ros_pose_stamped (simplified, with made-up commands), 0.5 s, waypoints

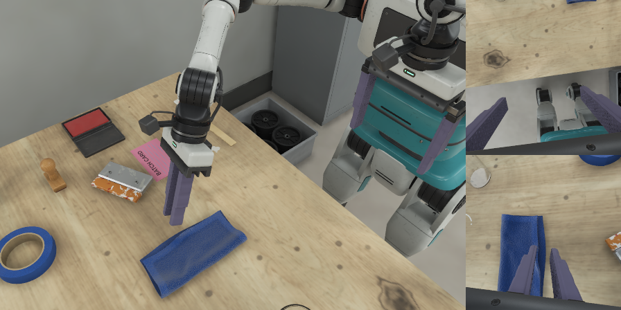R 676 -115 65, 40 16 -90, -15 -96 -24, 24. L 358 102 238, 0 0 -100, 0 -100 0, 128. Camera 875 319 720, -43 -54 -72, -78 62 0
right_pose: {position: {x: 0.6759, y: -0.1152, z: 0.0654}, orientation: {x: -0.970, y: 0.096, z: -0.198, w: 0.103}}
right_gripper: {position: 0.0238}
left_pose: {position: {x: 0.3583, y: 0.1021, z: 0.2382}, orientation: {x: 1.000, y: 0.000, z: 0.000, w: 0.000}}
left_gripper: {position: 0.1280}

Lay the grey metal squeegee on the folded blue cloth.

right_pose: {position: {x: 0.6904, y: -0.2291, z: 0.0870}, orientation: {x: -0.910, y: 0.382, z: -0.156, w: -0.035}}
right_gripper: {position: 0.0903}
left_pose: {position: {x: 0.3584, y: 0.1020, z: 0.2381}, orientation: {x: 1.000, y: 0.000, z: 0.000, w: 0.000}}
